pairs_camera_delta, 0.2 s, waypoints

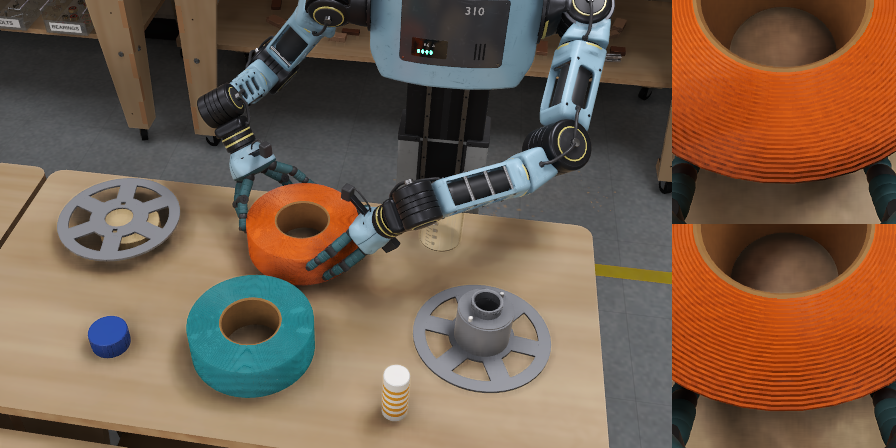R -114 -27 1570, 46 88 15, -74 47 -49, 112, tips 18 -84 120, 19 85 120, -19 63 131, -19 -62 131. L 8 40 1497, -56 31 76, 52 -59 62, 112, tips 18 81 121, 19 -84 120, -19 -62 131, -19 59 132. Base. Camera 1089, -1 -73 -68

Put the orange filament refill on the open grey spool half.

R: position x=+14 y=-11 z=-26 rotation rx=-0.5 ry=-1.1 rz=-1.1 thumb thumb_x=+1 thumb_y=+3 thumb_z=+2 index index_x=+0 index_y=-7 index_z=+4 middle middle_x=+0 middle_y=-10 middle_z=+3 ring ring_x=+0 ring_y=+10 ring_z=+3 | L: position x=+9 y=-18 z=-19 rotation rx=+0.0 ry=-1.4 rz=-0.7 thumb thumb_x=+1 thumb_y=-4 thumb_z=+2 index index_x=+0 index_y=+8 index_z=+5 middle middle_x=+0 middle_y=+10 middle_z=+3 ring ring_x=+0 ring_y=-7 ring_z=+1 | base forward=+0 left=+0 turn_left=+0.0
